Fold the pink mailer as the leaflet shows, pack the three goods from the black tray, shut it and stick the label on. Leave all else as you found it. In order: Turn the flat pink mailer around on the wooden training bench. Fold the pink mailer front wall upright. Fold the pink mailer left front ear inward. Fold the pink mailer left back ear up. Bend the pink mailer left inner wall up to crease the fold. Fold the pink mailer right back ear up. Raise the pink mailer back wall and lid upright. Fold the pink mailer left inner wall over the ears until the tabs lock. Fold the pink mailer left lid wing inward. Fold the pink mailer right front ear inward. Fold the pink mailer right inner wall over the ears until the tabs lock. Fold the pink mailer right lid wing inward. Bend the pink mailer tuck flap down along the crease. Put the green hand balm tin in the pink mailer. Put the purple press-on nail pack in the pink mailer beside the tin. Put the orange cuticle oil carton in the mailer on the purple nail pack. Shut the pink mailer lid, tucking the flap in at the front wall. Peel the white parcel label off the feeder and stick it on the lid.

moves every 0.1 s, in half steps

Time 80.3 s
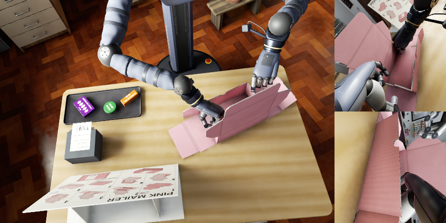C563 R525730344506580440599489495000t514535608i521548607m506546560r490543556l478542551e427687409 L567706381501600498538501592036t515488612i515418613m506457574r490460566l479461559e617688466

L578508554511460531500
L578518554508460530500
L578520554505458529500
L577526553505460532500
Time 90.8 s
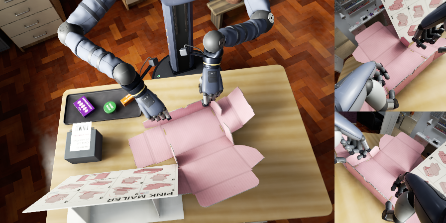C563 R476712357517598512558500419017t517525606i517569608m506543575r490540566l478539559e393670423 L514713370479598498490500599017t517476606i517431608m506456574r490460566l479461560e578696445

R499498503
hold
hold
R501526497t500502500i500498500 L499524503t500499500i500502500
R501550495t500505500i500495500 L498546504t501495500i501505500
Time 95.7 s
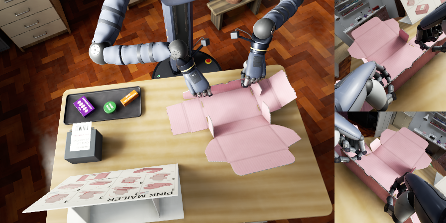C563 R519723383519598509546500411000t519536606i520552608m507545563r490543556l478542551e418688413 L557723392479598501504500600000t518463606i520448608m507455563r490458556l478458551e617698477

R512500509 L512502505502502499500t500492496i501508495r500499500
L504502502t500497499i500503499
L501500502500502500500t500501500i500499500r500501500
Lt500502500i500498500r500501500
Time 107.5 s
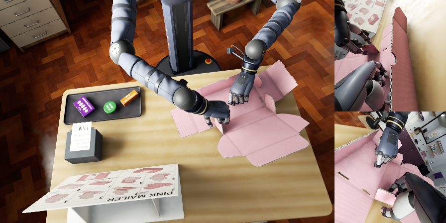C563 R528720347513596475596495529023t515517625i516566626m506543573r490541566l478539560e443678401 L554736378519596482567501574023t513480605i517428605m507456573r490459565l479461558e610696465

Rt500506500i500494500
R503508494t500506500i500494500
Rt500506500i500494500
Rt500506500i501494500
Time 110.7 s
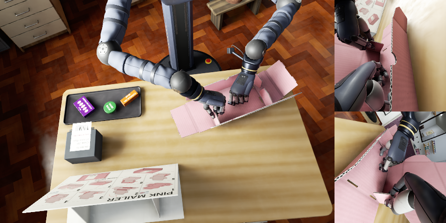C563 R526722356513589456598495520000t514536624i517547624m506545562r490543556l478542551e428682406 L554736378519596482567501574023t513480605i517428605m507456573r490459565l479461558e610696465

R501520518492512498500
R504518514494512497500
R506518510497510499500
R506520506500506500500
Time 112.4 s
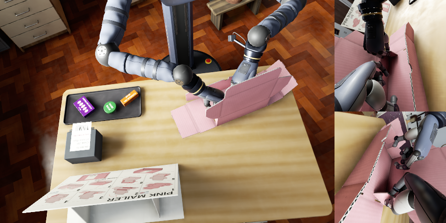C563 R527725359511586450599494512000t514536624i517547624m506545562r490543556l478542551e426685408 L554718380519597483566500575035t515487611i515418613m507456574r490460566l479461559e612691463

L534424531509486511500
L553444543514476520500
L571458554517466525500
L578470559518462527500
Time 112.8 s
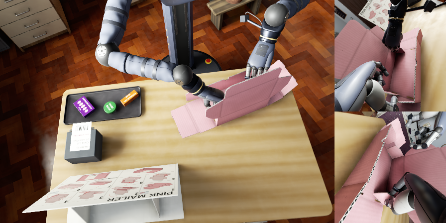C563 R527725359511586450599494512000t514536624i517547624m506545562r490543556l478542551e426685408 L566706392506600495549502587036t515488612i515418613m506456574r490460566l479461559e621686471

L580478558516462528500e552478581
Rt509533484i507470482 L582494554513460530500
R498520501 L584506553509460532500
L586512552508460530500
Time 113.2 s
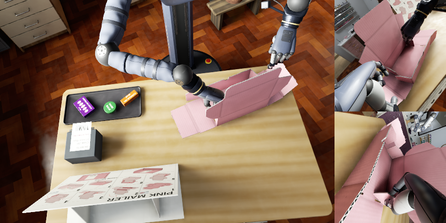C563 R527725359511586450599494512000t514536624i517547624m506545562r490543556l478542551e426685408 L583705405483599501521502598036t515488612i515418613m506456574r490460566l479461559e632682492

L585514550508458530500
L573526546506460534500
L562540538502464536500
L551552533501466537500
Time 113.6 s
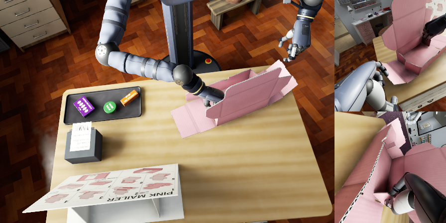C563 R527725359511586450599494512000t514536624i517547624m506545562r490543556l478542551e426685408 L597711414459591496491501600036t515488612i515418613m506456574r490460566l479461559e637673515

L541562527498468536500
L518580511496480530500
L495588496496494521500
L491560492
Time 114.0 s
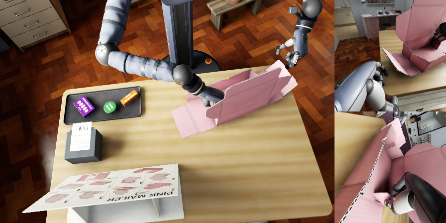C563 R527725359511586450599494512000t514536624i517547624m506545562r490543556l478542551e426685408 L599727416442581488480500598036t515488612i515418613m506456574r490460566l479461559e636672523

L497522495
hold
hold
hold
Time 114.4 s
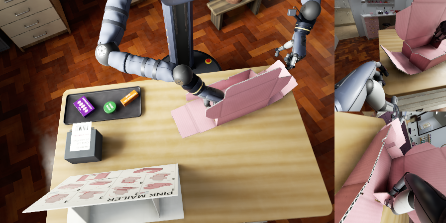C563 R527725359511586450599494512000t514536624i517547624m506545562r490543556l478542551e426685408 L599727416443581488480500598036t515488612i515418613m506456574r490460566l479461559e636674523

hold
L501502497
hold
Rt510533483i507471482 L501504497
hold
L501502497
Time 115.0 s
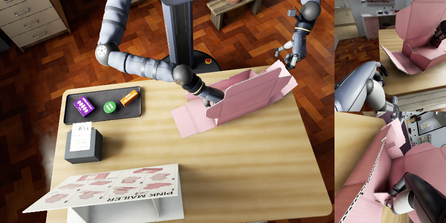C563 R527725359511586450599494512000t515536624i517547624m506545562r490543556l478542551e426685408 L599728416443581488480500598036t515488612i515418613m506456574r490460566l479461559e636674522

hold
hold
L486512492501498502500
L463528484
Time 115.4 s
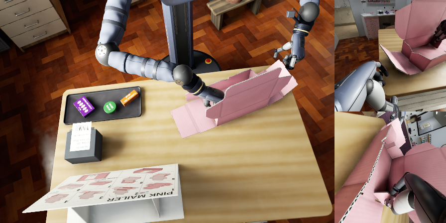C563 R527725359511586450599494512000t515536624i517548624m506545562r490543556l478542551e426685408 L597729415442581488479500598036t515488612i515418613m506456574r490460566l479461559e635676522

L448530479
L444520475
L446498476501500497500
L456472477501498495500
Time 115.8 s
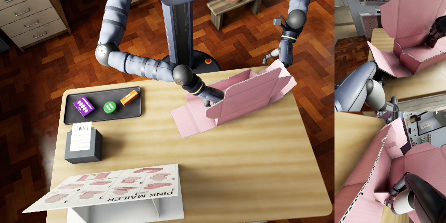C563 R527725359511586450599494512000t515536624i517548624m506545562r490543556l478542551e426685408 L585731410443581488479500598036t515488612i515418613m506456574r490460566l479461559e632686517

L462456478501500490500
L464448477503500485500
L461448476505502481500
L457450474506504478500i500500501
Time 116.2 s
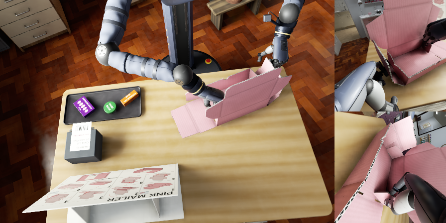C563 R527725359511586450599494512000t515536624i517548624m506545562r490543556l478542551e426685408 L577720405453588491479499598036t515488612i515418613m506456574r490460566l479461559e630690508

L456450472508508474500
L458450471511514471500
L469464479509514479500
hold
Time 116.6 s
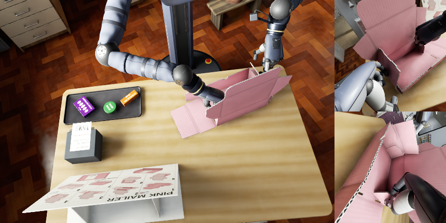C563 R527725359511586450599494512000t515536623i517548624m506545562r490543556l478542551e426685408 L570712401469595499486497599036t515488612i515418614m506456574r490460566l479461559e626691490

L497500499
Li501500500
L499502498502502499500i501500500
hold
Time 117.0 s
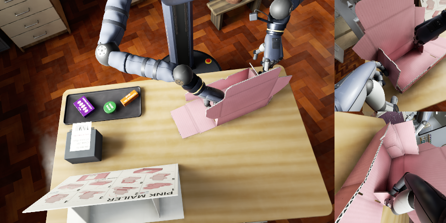C563 R528725359511586450599494512000t515536623i517548624m506545562r490543556l478542551e426685408 L570712401469595500487496599036t515488612i515418613m506456574r490460566l479461559e626691489

L494500494502506496500
L482494485506524487500
L470492476511540480500
L470496471513548479500
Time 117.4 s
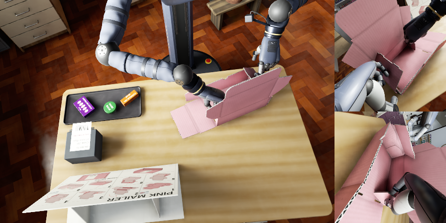C563 R528725359511586450599494512000t515536623i517548624m506545562r490543556l478542551e426685408 L566710399480598510507491599036t515488612i515419613m506456574r490460566l479461559e624689480

L478504474513550479500
L488514475510550478500
L495522475509550479500
L499526478508550482500i500496501
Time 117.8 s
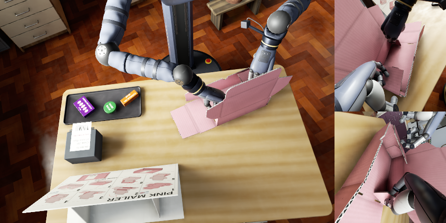C563 R527725359511586450599494512000t515536623i517548624m506545562r490543556l478542551e426685408 L565713394502598521541480589035t515488612i516420613m506456574r490460566l479461559e619686468

Rt511532484 L501526478511550482500
L506526478512550481500i499495501
L510528478511550482500
L516530479510550485500
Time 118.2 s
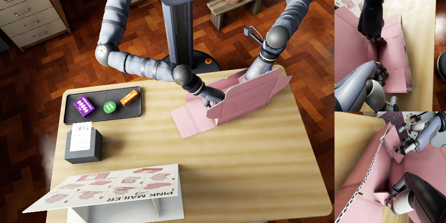C563 R527725358511586450599494512000t515536624i517548624m506545562r490543556l478542551e426685408 L567718390524594524568466565037t515489612i515417613m506456574r490460566l479461559e614683459

L520530483511546487500t502494494i501505494
L516526488507534492500t502488494i501513494
L511520491503522494500t502489495i502513495
L509518495501514497500t501490499i501511499
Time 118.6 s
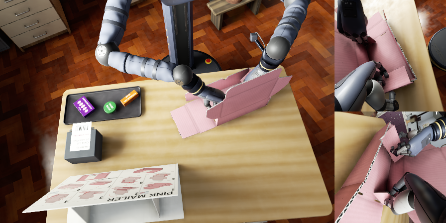C563 R527725358511586450599494512000t515536624i517548624m506545562r490543556l478542551e426685408 L569723388535591521579459546022t517478607i517426608m506456574r490460566l479461559e611681454

L508516498500510500500t501493500i502512500
L509518499500506500500t500499499i501504499m500500499r500500499
L509520499502504499500t500492497i501510496m500500497r500500497l500500498
L512522500502502499500t501485494i503515493
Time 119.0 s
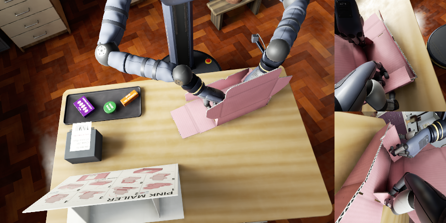C563 R527725358511586450599494512000t515536624i517548624m506545562r490543556l478542551e426685408 L570725387535592518582460542019t517478606i517430605m507456573r490460564l478460558e610682454

L513520502502502499500i502514495m500500497r500500497l501500497
L513520502500500500500t501484495i502515497m500500497r500500497
L511522503501500502500i501512499m500500497l501499498
R501520502 L513524502501498502500m500500497r500500497l500500498
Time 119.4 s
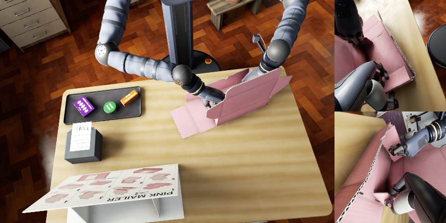C563 R527725359511586450599494512000t515536624i517548624m506545562r490543556l478542551e426685408 L570726387534593516583462541016t517476606i518434603m507456569r490460561l479460555e610682455

L513526502501498502500m500500497r500500497l500500498
L513526502
L513526502m500500497r500499497l500499498
hold
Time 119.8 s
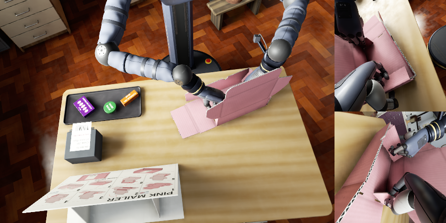C563 R527725359511586450599494512000t515536624i517548624m506545562r490543556l478542551e426685408 L570726387533593516583464542015t517475606i518434602m507456566r491459558l479460553e611683456

hold
Lm500499498r499499499l500499499
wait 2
L507526500t501491497i501507500
L503526498t500498499i500502500m500500501
L501528497t500501500i500499501
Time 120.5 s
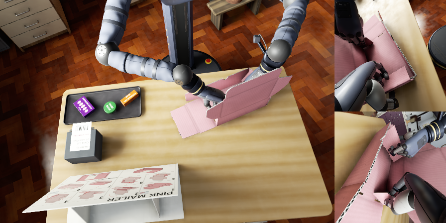C563 R527725359511586450599494512000t515536624i517547624m506545562r490543556l478542551e426685408 L570726387533593516583464542016t517476606i519435601m507455563r490458557l478458552e610683455

L496528498t499502500i499497502
L496526498t499503500i499495504
L496524498
L496520498t499500499i499495505
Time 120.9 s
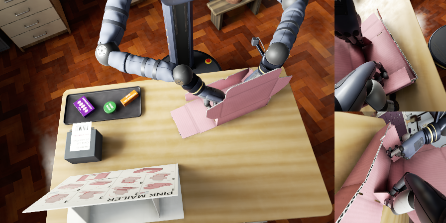C563 R527725359511586450599494512000t515536624i517547624m506545562r490543556l478542551e426685408 L569729386533593516583463542022t517481608i519433599m507455564r490458557l478458552e609684455

Li499496505
Lt500498498i499496505
Lt500498498i499496505
hold
Rt512533484i507471483 Lt499497498i499497505
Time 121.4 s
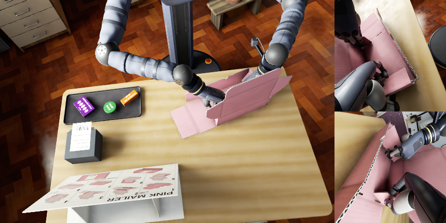C563 R527725359511586450599494512000t515536624i517547624m506545562r490543556l478542551e426685408 L569729386533593516583463542025t517482607i518429602m507455564r490458557l478458552e609684455

R498518501t509525490i505477488 Lt500497498
R499512498t503509498i501492497 L500510500t500496498
R501506495t500499500i500501500 L500508500t499498499i498495507m500501510r500502509l501503508
R501504495t500498500i500502501 Lt500497499i499499505m500501509r500502508l501502507
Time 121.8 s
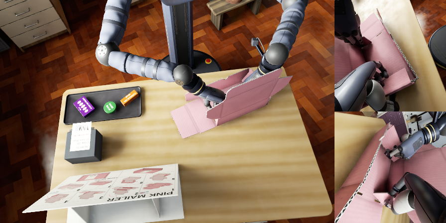C563 R528724358511587451599495512000t514534624i517548625m506545562r490543556l478542551e426684408 L569729386533593516583463542025t516482607i517427605m507456568r490460561l479460556e609684455

R501498497t500497499i499503500 L499506498t500495499i500502503m500501504r500500504l500501503
R497466511t501497499i499505500 Lt500494498i500506499m500500498r500500497l500500497
R495426524t501490500i498520500m500499505r500500503l501498502 Li500505499r500500497l501500497
R494406522t501480500i498532498m500498507r500499504l501497503 Lt500495498i500504500m500500497r500500497l501499498
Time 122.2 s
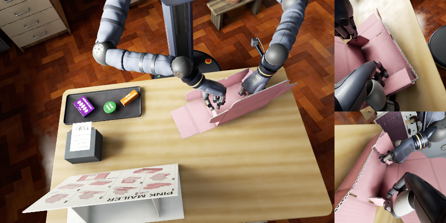C563 R527713362510587451599495512008t515527624i516557626m506544565r490542557l479541552e425681407 L568729386533593517583463541025t516482607i517427606m507456568r490460561l479461555e609684455

R497404515i498527499m500499508r500498507l501498506 Lt499496498i500503500m500500497r500499497l501499498
R501414513505504497500t500491500i499515500m500500505r500499504l500499504 Lt500496499m500500497
R502430520511508496500t499500500i500503501m500500505r500500504 Lr500499498l500499498
R505462532523518489500r500500502l500500502e500486496 Lm500499498r500499498
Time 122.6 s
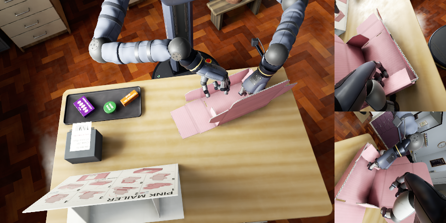C563 R527696366511589456599491507031t515515624i515578625m506544573r490541563l478539557e424674404 L568729386533593517583463541026t516482607i517426605m507456565r490459558l479459553e609684455

R509492543534528483500r500500502 Li501504500l500499499
R509508551540532481500t500501500r500500502 Lt500495499r500499498l500499499
R510510552540532481500l500500502 Lm500500499
R511510551540532481500r500499501 Lr500499499l500500499
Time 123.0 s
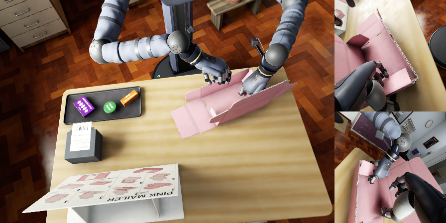C563 R529697379517597480596479479029t515516624i515578625m506543574r490541565l478539559e423678406 L569729386533593517583463542026t517482607i517427605m507455563r490458556l478458552e609684455

R509510548537530481500r500499501
R505506529523518489500
hold
R502502499502500499500
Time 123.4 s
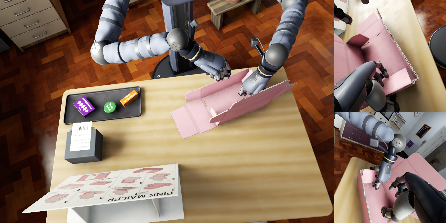C563 R530698384522597492591476465029t515516624i515578625m506543574r490540566l478539560e422682408 L569729386533593517583463542026t517482607i517427605m507455563r490457556l478458551e609684455

hold
hold
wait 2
R500498500
R499498503
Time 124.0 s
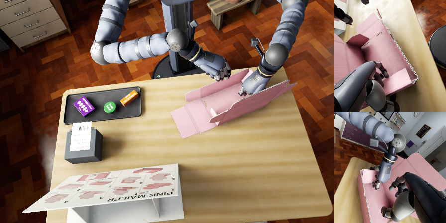C563 R530698384523597492591476465029t515516624i515578625m506543574r490540566l478539560e422682408 L569729386533593517583463542026t517482607i517427605m507455563r490457556l478458551e609684455

R500498504
R499500503
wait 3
Rt500499501i500502501
Rt500492502i499510502
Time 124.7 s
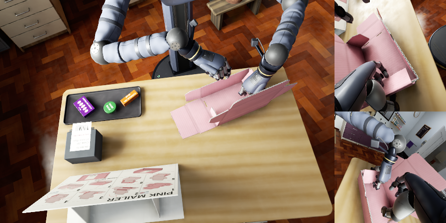C563 R530698385522597492591476466030t515516624i515578625m506543574r490540566l478539560e422682408 L569729386533593517583463542026t517482607i517427605m507455563r490457556l478458551e609684455

Rt500481501i500518501
Rt501477499i501520499
Rt501480497i501518497
hold
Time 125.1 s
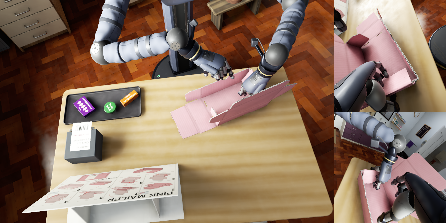C563 R530698385522597492591476466063t515494624i515600625m506543574r490540566l478539560e422682408 L569729386533593517583463542026t517482607i517427605m507455563r490457556l478458551e609684455

hold
hold
hold
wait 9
R513508506501510495500t500508502i500497501 L501502502
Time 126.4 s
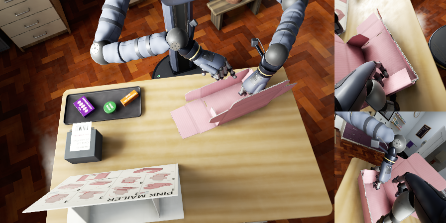C563 R530698385522597492591476466071t515488623i515605624m506543574r490540566l478539560e422682408 L569729386533593517583463542026t517482607i517427605m507455563r490457556l478458551e609684455

R527516514500520488500t500515501i500489501 L504498502t500491498i501509498m500500501r500500501l501500501
R533520520501522486500t500517497i500488501 L505494504t500484496i502515495
R531518521501522486500t500512494i500486496 L505490504t501480494i503518493
R531516521499522487500t500511488i500487489 Lt501482494i502514495r499500499
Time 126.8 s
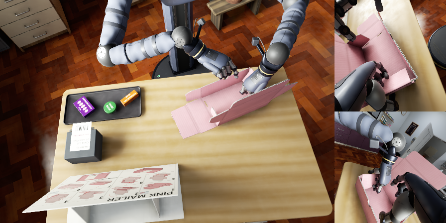C563 R537702389530595489582468452047t516506621i515592625m506543574r490540566l478539560e426690411 L569728387533593517583463542020t516479608i518433603m507455564r490457557l479458552e610684455

R531518521499522487500t500510486i500486483 Li501510498m500500499l500500499
R530518520501522486500t500505491 Lt501488496i500505502r500499499
R530518520501522486500t500504494 Lt501493497i500502503r500499499
R530518520502522487500t500503498i500500501 Lt501495497i499500503
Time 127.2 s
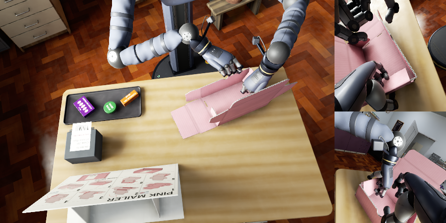C563 R544705393538591484569461439031t516514609i516578608m506543574r490540566l478539560e433701416 L569728387533593517583463542018t516478609i519435602m507455563r490457556l478458551e610684455

R531518521502522487500t500509497i500494501m500500498r500500498l501501498 Lt501497497i499498503
R531520521499522487500t500501500i501497499m500500501r499500500l501500500 Lt501498497i499497504
R530520520499522487500t500505499i501493496m500500498r500500498l501500498e540542537 Lt501500497i499497504m500500501r500501501l500500501
R534518519500518488500t500496500i500503499m500500501r500500501l500500501e541534531 Li499496504m500501503r500501502l500501502
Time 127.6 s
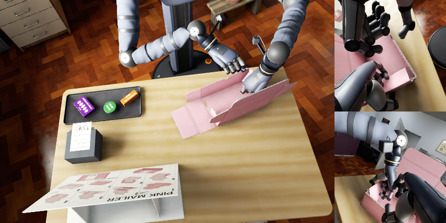C563 R551709397544587478553455428024t516519607i517573607m506543574r490540565l479539559e442711424 L569728387533593517583463542019t516478608i518433603m507455563r490457556l478458551e610684455

R539516519499514491500 Lt500500498m500501504r500501504l501501503
R542518517500508496500l500500501 Lt500500499i499497503m500501505r500501504l501501503
R544518516m500500501 Lt500500499m500500504r500501504l501501503
R543522514 Lm500500504r500501503l500501503
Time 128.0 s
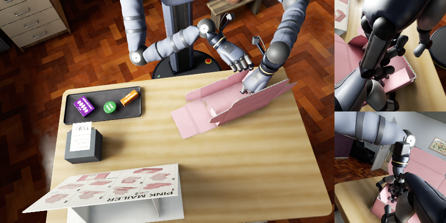C563 R560713401546585475546453425029t516517607i516577608m506543574r490540566l479539560e451715429 L569728387533593517583463542021t517480607i517430605m507456568r490459561l479460555e610684455

R538524510
R524516505 Lt500499499i500500501
Lt500498499i500501501m500500499r500500499l501500499
R500500500 Lm500500498
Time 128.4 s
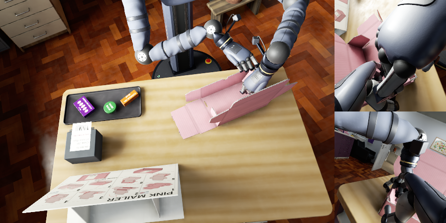C563 R565716402546585475546453425029t516516607i516577608m506543574r490540566l479539560e456717431 L569728387533593517583463542022t517480607i517430606m507456571r490459562l478461557e610684455

R500500500 Lm500500497r500499498l500499498
R500502500
R503512498 Li500500501
R504524495501502502500e498502501 Lt500499499
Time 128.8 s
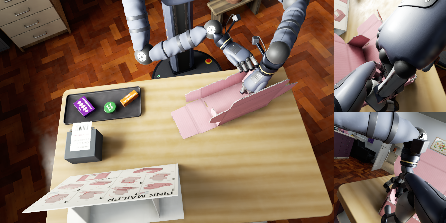C563 R565717402546585475546453425029t516516607i516577608m506543574r490540566l479539560e456717432 L569728387533593517583463542021t517479607i517430606m507456568r490458561l478460555e610684455

R502528496e496502505 Li500499501m500500501r500501501l501501501
R499528498e492506507 Lt500500499m500500502r500501502
R498534501e490508510 Lm500500503l501501502e503494498
R499542498503500501500e491508512 Lt500498499i500502500
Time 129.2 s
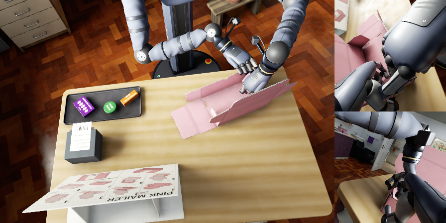C563 R566721402547584473545451425030t516516607i516580606m506543574r490540566l479539560e455718433 L569728387533593517583463542022t516480607i517429606m507456570r490459562l479461556e610683455

R500542496 L503502498t500492498i501508498m499500500
R497542495i499495504 L506504499t501485495i502514494m500500498r500499498l500499498
R499542494 L507504500t502481494i503517493m500500497r500500497
R498542492i499492505 L507504500i502513494m500500497
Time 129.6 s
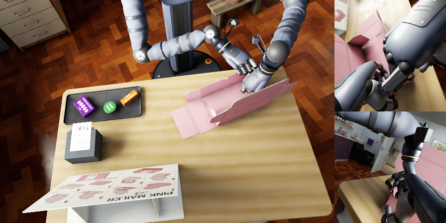C563 R566721402549583472545449426031t516516607i516582604m506543574r490540566l479539560e454718434 L570727388533593517583463542014t516475606i518435603m506456569r490459561l479460555e611683456

Ri499492506 L506504499t503482494i502512497m500500497r500500497l500499498
R498544492i499491506 L507506500m500500497l500499498
Ri499490506 Li502512497m500500497r500499497l500499498
Ri499489506 Li502513496l500499498
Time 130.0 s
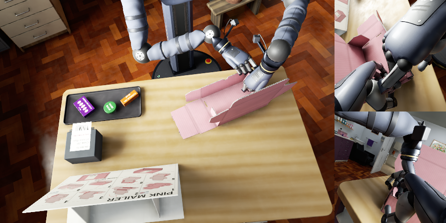C563 R565721402549582472545448427031t516516607i516582606m506543574r490540566l479539560e453718434 L570727388533593516583463542011t515473607i518436603m506456565r490459558l478459553e611683456

Ri499488506 Lm500499498l500499498
Lt503486494i501512497r499499499
Ri499488505 Lt503487494i501511497
Ri499488504 Lt503488495i501510498
Ri500487504 L505510497502498499500t503491497i501507498
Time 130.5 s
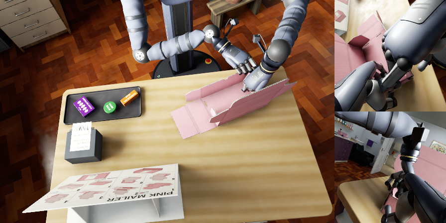C563 R565720402550582472544448427031t516516607i516580608m506543574r490540566l479539560e453718434 L570727388533593516583463542012t515473607i518436604m506455563r490457556l478458551e612683456

Ri500487503 L503508498t501497499i500503500
L501506497t500501500i500499500
Ri500486503 L500504496t500502500i500498500
L498502497t500504500i500497500
